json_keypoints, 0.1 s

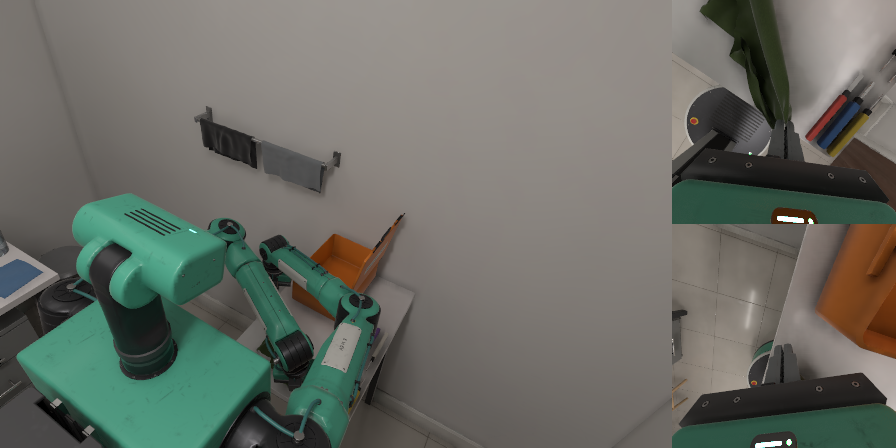R 588 162 51, 0 0 -100, 47 -88 0, 2. L 360 -91 67, 18 1 -98, 47 -88 8, 2. Base. Camera -135 -372 1063, 72 34 -61, 49 -86 10
{"right": {"points": [588.6, 161.6, 170.7, 583.1, 171.7, 50.8, 593.4, 152.3, 50.7]}, "left": {"points": [338.3, -91.6, 185.0, 364.9, -100.8, 67.8, 354.5, -81.2, 66.1]}, "base": [0.0, 0.0, 0.000]}

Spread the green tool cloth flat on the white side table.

{"right": {"points": [589.2, 162.9, 170.9, 583.7, 173.4, 50.9, 594.3, 153.0, 50.8]}, "left": {"points": [339.4, -88.2, 185.4, 365.2, -96.3, 68.0, 356.0, -78.7, 66.5]}, "base": [0.0, -0.2, 0.000]}
